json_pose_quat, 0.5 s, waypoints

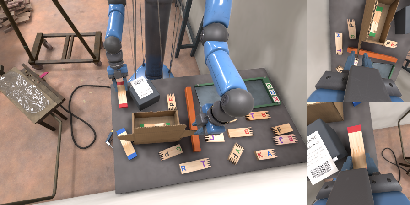R 424 -177 907, 49 10 -86, 21 -98 0, 41. L 674 161 1067, 2 -19 -98, -99 -12 0, 26. Base. Camera 855 -21 1662, -43 2 -90, -3 100 3
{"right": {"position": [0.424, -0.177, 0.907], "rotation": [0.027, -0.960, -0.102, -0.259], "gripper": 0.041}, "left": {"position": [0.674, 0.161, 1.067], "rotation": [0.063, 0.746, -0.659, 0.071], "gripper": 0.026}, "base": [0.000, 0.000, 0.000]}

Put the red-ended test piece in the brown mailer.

{"right": {"position": [0.457, -0.165, 0.964], "rotation": [0.056, -0.934, -0.251, -0.248], "gripper": 0.031}, "left": {"position": [0.674, 0.162, 1.067]}, "base": [0.000, 0.000, -0.001]}
